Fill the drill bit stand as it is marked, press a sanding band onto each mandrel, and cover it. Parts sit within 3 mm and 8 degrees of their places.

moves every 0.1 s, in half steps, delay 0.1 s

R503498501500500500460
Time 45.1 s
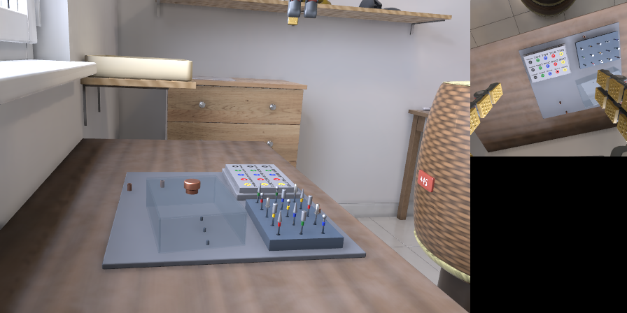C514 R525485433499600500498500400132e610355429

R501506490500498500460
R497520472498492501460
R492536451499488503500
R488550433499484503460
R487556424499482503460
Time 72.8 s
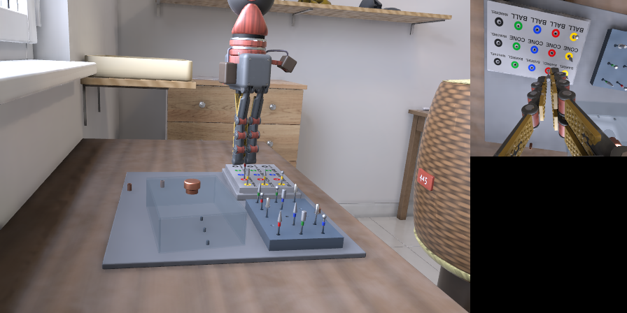C514 R504545425500600500542500409005e559387426

R501516502
R501518502
R503510501
hold
hold
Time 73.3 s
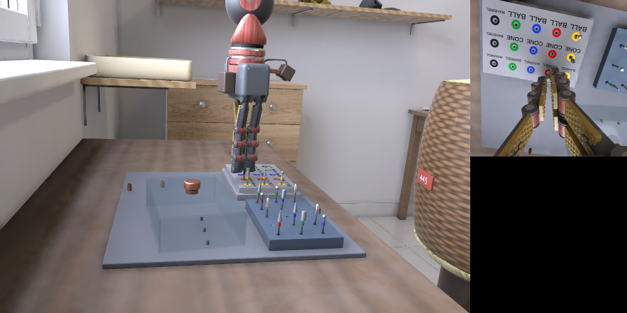C514 R504549425500600500542500409005e557389426

R504502502500500500510
R504502502499500498507
hold
hold
hold
hold
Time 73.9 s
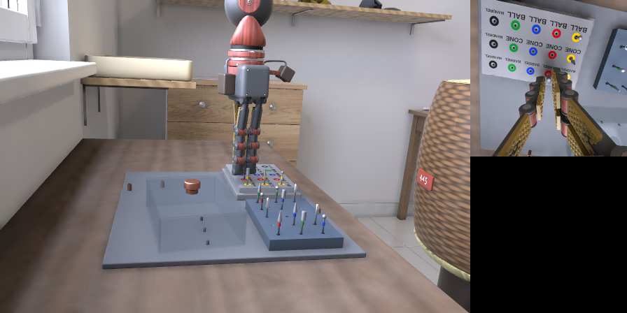C514 R504550425501600500542499409013e557390427

hold
hold
R501496502
hold
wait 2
R501480502
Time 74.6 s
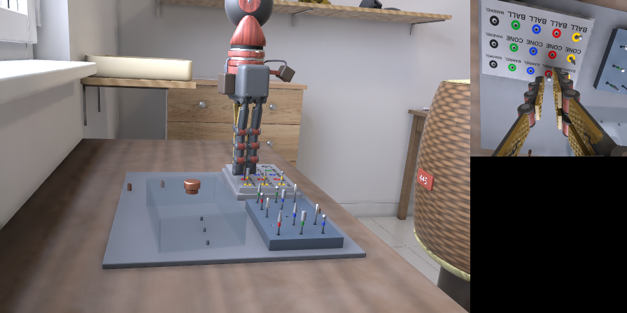C514 R504549425501600500542499409013e557390426

R502464496
R508460470
R516468437
R518480413
R523492401500500500500
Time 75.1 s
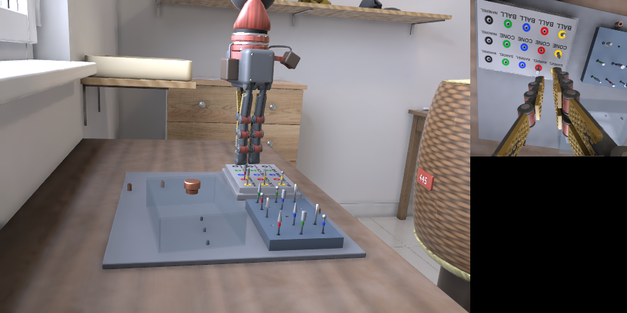C514 R505542418500600500542500409013e561385422

R523498398
R521496399
R523496401
R523498401498500501500
R522500408
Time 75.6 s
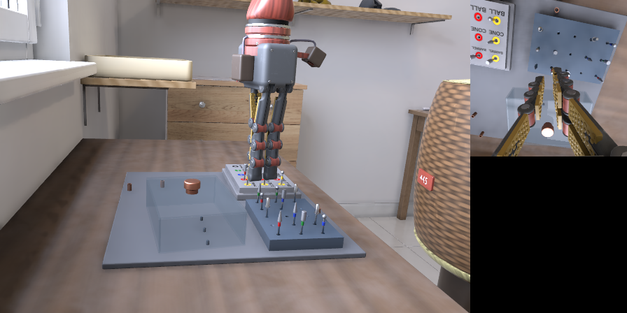C514 R511542390500600501542500409013e565384407

R519502419
R515508440
R509514460
R504510484
hold
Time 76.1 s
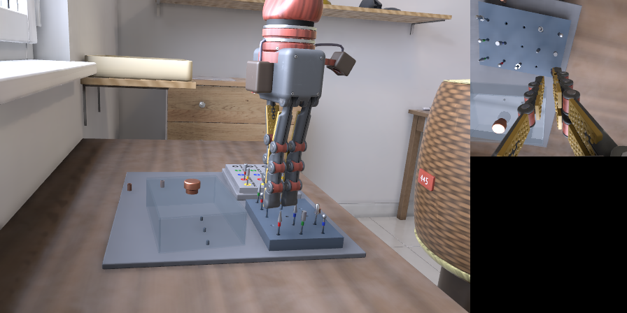C514 R515544370500600501542501409013e567387395

hold
R503496501
hold
hold
hold
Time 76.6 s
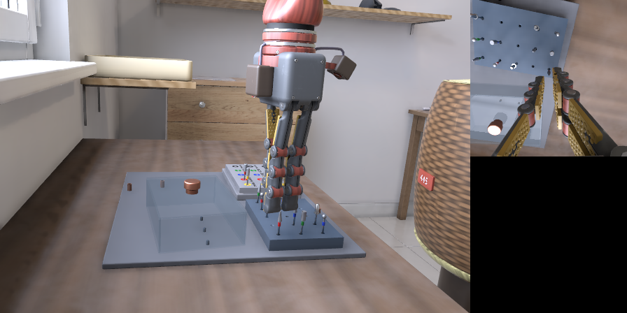C514 R515545369500600500542500409013e566387395

R501496502
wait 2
R503516501
R504532500498500501500
R504530502
R501512502499500503487
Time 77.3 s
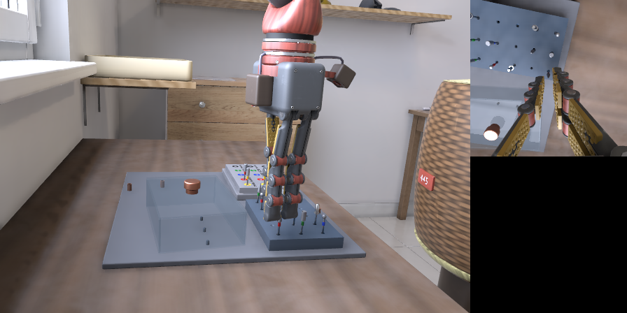C514 R516548369500600500542500409013e565390394

R501502502
hold
hold
hold
hold
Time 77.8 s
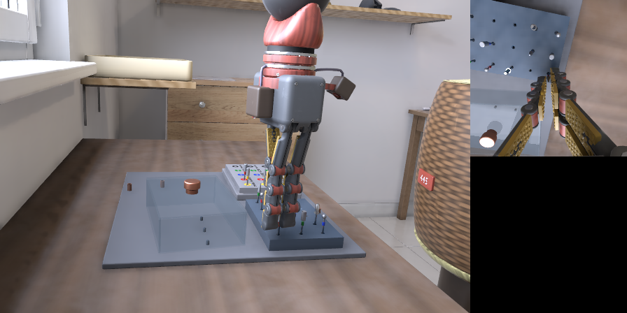C514 R516551369499600499542500409005e564391394

hold
hold
hold
hold
R502496503
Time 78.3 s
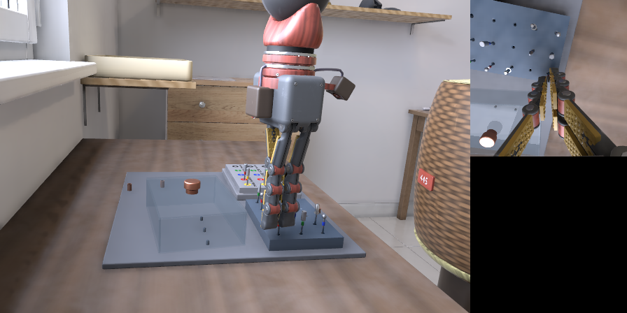C514 R515551369499600499542500409004e564391394

hold
hold
R504482502
R502464503
R501440509
